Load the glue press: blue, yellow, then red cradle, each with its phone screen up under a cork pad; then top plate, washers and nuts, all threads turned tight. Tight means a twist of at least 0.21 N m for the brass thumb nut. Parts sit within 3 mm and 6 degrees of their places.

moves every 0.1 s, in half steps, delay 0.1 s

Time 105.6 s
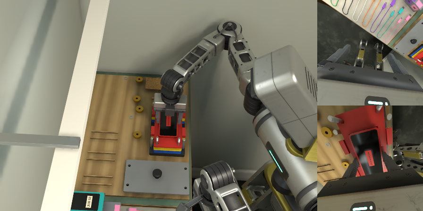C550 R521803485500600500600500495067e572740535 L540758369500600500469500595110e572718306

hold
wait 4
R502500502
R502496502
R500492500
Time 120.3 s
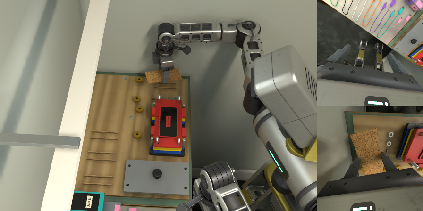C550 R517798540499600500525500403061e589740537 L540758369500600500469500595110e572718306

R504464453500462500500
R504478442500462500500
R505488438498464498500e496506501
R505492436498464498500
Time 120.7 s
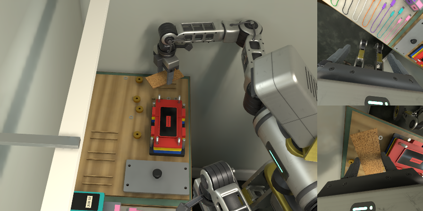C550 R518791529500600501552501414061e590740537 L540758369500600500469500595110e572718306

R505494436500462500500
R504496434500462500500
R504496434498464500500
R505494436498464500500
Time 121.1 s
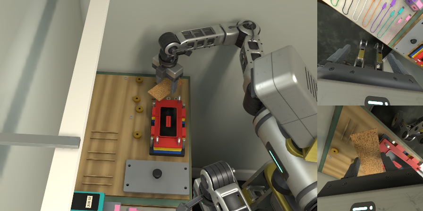C550 R519790515500600500574500433061e588740537 L540758369500600500469500595110e572718306

R505494436500462500500
R505496436500462500500
R505496436500464500500
R505498436498464498500
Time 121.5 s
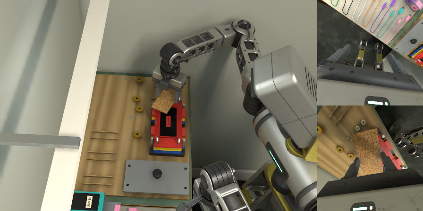C550 R520789500500600500590501457061e583740537 L540758369500600500469500595110e572718306

R505508438498462498500
R504520442500464500500
R503530459500468500500
R502536475500474500500
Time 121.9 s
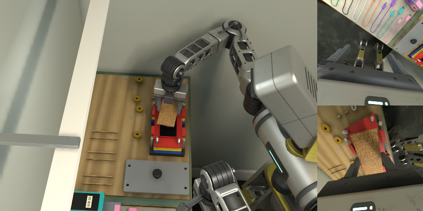C550 R521792487500600500599500483061e575740536 L540758369500600500469500595110e572718306

R500530490500482500500
R499522496500488500500
R500518500
R500516500
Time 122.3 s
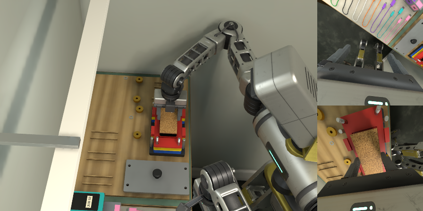C550 R521798485500600500600500496061e572740535 L540758369500600500469500595110e572718306

hold
R500502500
hold
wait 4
R500504500498498500500
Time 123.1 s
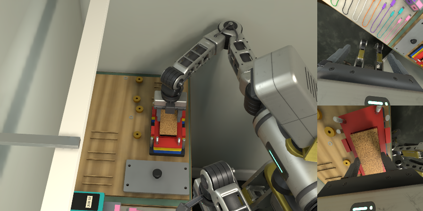C550 R521799485500600500600500496061e572740535 L540758369500600500469500595110e572718306

R500508500
R500510500
R500508500
R500506500
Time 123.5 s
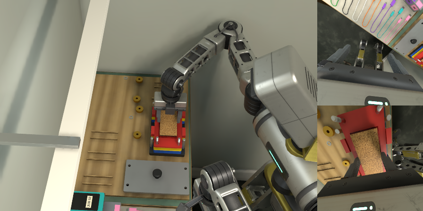C550 R521801485500600499600500497061e573740535 L540758369500600500469500595110e572718306

R500502500500500500510
R500500500500500500509
hold
hold
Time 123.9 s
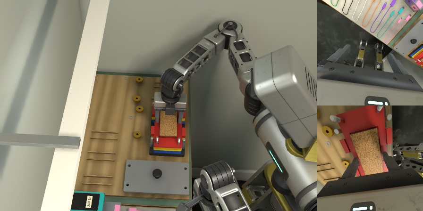C550 R521802485500600499600500497070e573740535 L540758369500600500469500595110e572718306

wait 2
R500492500
R500484500
R500482500500496500500
R500484498500490500478
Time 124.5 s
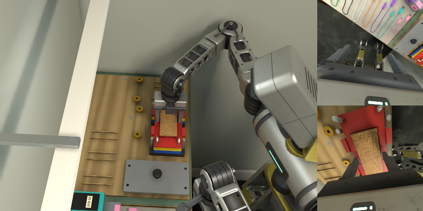C550 R521800485500600499600500497070e573740535 L540758369500600500469500595110e572718306

R499480492502484500500
R497474482500476500500
R493474471500470500500
R491478463500466500500
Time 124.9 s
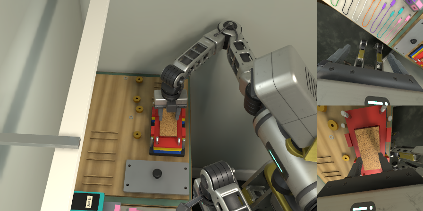C550 R521795483500600500600500509048e571740535 L540758369500600500469500595110e572718306

R492484457500462500500
R491488453500462500500
R489492451500464500500
R489496451500464500500
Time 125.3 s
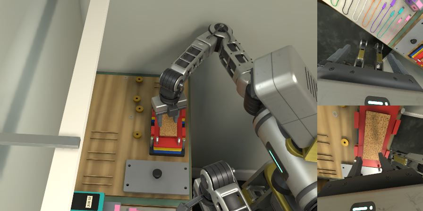C550 R519791474500600500593500537048e561741532 L540758369500600500469500595110e572718306

R489498451500464500500e451496476 Le500500500
R489500453500462500500
R489502453500462500500
R491504451500464498500
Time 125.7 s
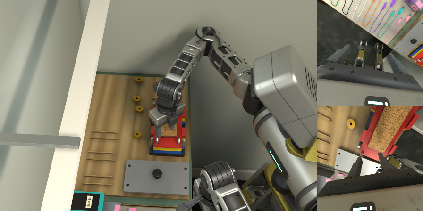C550 R516790463500600500579500561048e550741527 L540758369500600500469500595110e572718306

R491504451498464500500
R491504451498464500500
R489506453500464500500
R489508453500462500500
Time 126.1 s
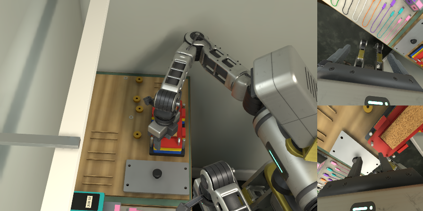C550 R514791452500600500558500581048e540741520 L540758369500600500469500595110e572718306

R491508453500462500500
R491510453500464500500
R492516455500464500500
R490520457498464500500
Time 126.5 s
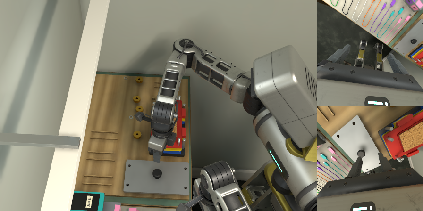C550 R512793442500600500533500594048e531742511 L540758369500600500469500595110e572718306

R492522467498468500500
R496522476500474500500
R498518488500482500500
R499514496500490500500
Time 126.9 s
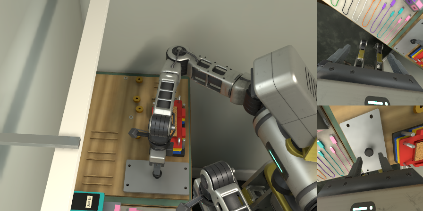C550 R511798434500600500509500600048e526744504 L540758369500600500469500595110e572718306

hold
hold
hold
hold
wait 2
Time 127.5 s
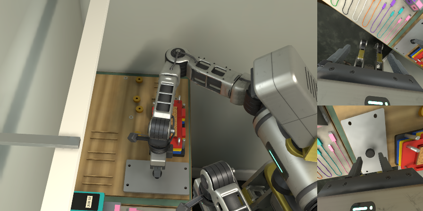C550 R511800433500600500504500600048e526745504 L540758369500600500469500595110e572718306

hold
R500508500500498500500
R502518500
R502534500
R502544502
R500540502
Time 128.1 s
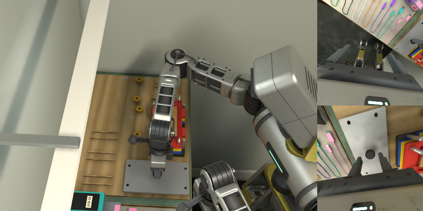C550 R511804433500600500504500600048e526746504 L540758369500600500469500595110e572718306

R500530500
R500520500
R500514500
hold
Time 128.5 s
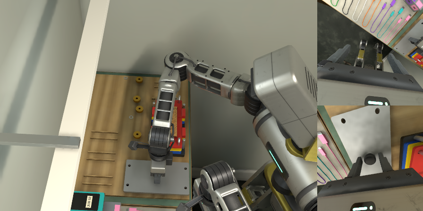C550 R511811434500600500503500600048e526749504 L540758369500600500469500595110e572718306

hold
R500500500500500500460
R500500500500500500460
R500500500500500500469
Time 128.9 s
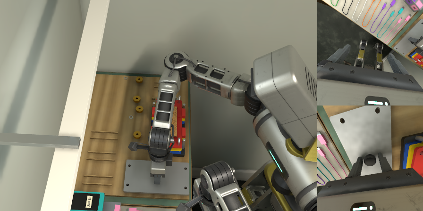C550 R511812433500600500504500600031e526750504 L540758369500600500469500595110e572718306

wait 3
R500492500
R500484500
R498478498498504500500
R498476500500508502500
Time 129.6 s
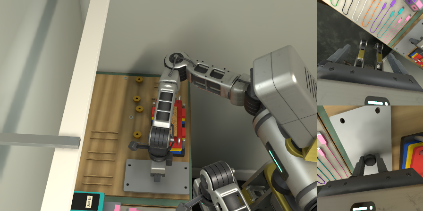C550 R511811434501600500504500600032e526749504 L540758369500600500469500595110e572718306

R500466500500514502500
R500456500500522500500
R500448502500528500500e501476506
R501444506500534500500e503474508
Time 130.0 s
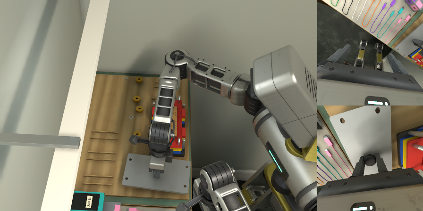C550 R511804434500600500515500599032e526747504 L540758369500600500469500595110e572718306

R502440510500536500500e504474509
R505442515500536500500
R506446523500536500500
R506450531500536500500
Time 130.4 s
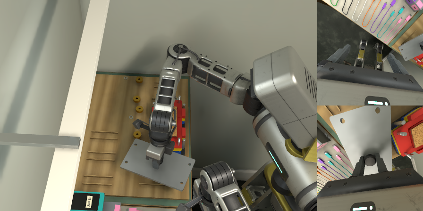C550 R511792436500600500541500591032e528742506 L540759369500600500469500595110e572719306

R508466543500536500500
R509482551500536500500
R512492557500536500500
R512496557500536502500
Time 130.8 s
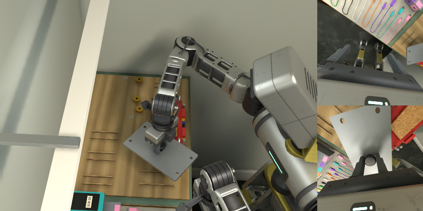C550 R513785445500600500565500576032e534740514 L540758369500600500469500595110e572719306

R512500557500536500500
R510500557502536500500
R510498557502536500500
R512498557500536500500
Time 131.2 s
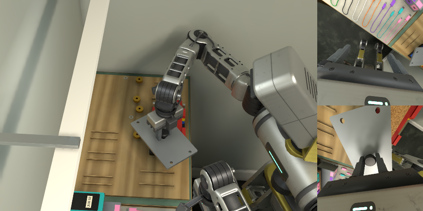C550 R516785458500600500584500555032e545740523 L540758369500600500469500595110e572719306

R512500557500536500500
R512500557500536500500
R512498555500534500500
R512498555500534500500
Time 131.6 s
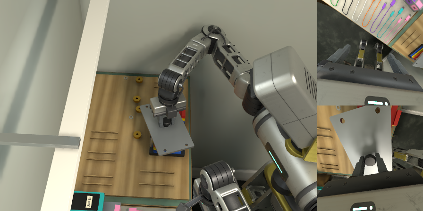C550 R518786471500600500596500529032e558741531 L540758369500600500469500595110e572719306

R509500551502534500500
R508502545502530500500
R506504533500522500500
R506506521500514500500
